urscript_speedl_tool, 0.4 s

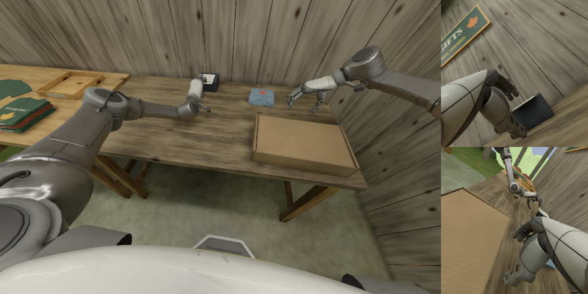R 363 410 541, -5 100 1, -94 -5 33, 81, tips 11 2 133, 25 100 135, 7 100 135, -12 100 132. L -99 453 796, 13 51 85, -7 86 -50, 63, tips 10 -1 134, 25 -80 136, 7 -80 135, -11 -43 71. Base. Head 9 52. Camera 536, 0 79 62, 100 0 0

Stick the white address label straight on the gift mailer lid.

speedl(in_tool([0.000, 0.000, 0.000, 0.00, 0.00, 0.00]), a=5) # right
rq_move(55) # right
set_thumb([0.000, 0.000, 0.000]) # right
set_index([0.000, 0.000, 0.000]) # right
set_middle([0.000, 0.000, 0.000]) # right
set_ring([0.000, 0.000, 0.000]) # right
speedl(in_tool([0.000, -0.008, 0.028, 0.03, 0.00, 0.01]), a=5) # left
rq_move(146) # left
set_thumb([0.007, -0.033, -0.001]) # left
set_index([0.000, 0.005, 0.000]) # left
set_middle([0.000, 0.007, -0.001]) # left
set_ring([0.000, 0.000, 0.000]) # left
set_base([0.000, 0.000, 0.000])
set_head([0.00, 0.00])
